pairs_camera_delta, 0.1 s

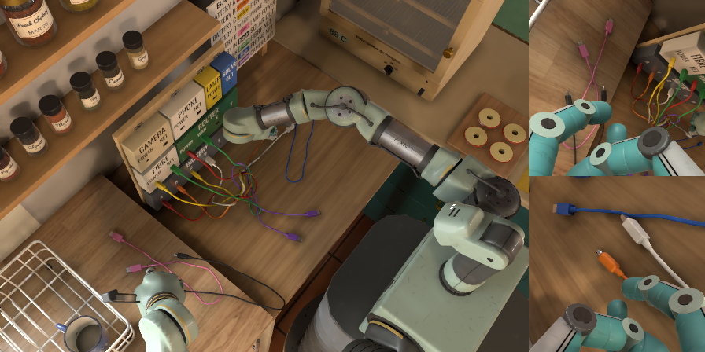R 16 -158 1516, 34 -13 93, -44 85 28, 21, tips 0 28 101, 11 7 146, -12 7 146. L -223 204 1051, -30 -18 94, -32 -91 -27, 20, tips 0 -28 100, 12 -7 146, -11 -7 146. Base. Camera 1333, 2 -45 -89

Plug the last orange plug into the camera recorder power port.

R: position x=+12 y=-5 z=+21 rotation rx=+0.0 ry=+0.8 rz=+1.3 grip=-1 thumb thumb_x=+0 thumb_y=+0 thumb_z=+1 index index_x=+0 index_y=+0 index_z=+0 middle middle_x=+0 middle_y=+0 middle_z=+0 | L: position x=+0 y=+0 z=+0 grip=+1 thumb thumb_x=+0 thumb_y=-1 thumb_z=+2 index index_x=+1 index_y=-1 index_z=-1 middle middle_x=+0 middle_y=+0 middle_z=+0 | base forward=+0 left=+0 turn_left=+0.0
